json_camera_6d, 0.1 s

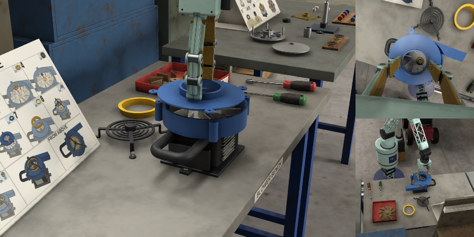R 51 -83 1196, -2 92 39, 28 -36 89, 97. Base. Camera 603, 0 -92 -40
{"arm": {"position": [0.051, -0.083, 1.196], "rotation": [-0.959, -0.130, 0.252, 0.282, -0.364, 0.887], "gripper": 0.097}, "base": [0.000, 0.000, 0.000]}

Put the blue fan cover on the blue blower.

{"arm": {"position": [0.064, -0.075, 1.221], "rotation": [-0.959, -0.121, 0.257, 0.284, -0.380, 0.880], "gripper": 0.088}, "base": [0.000, 0.000, 0.000]}
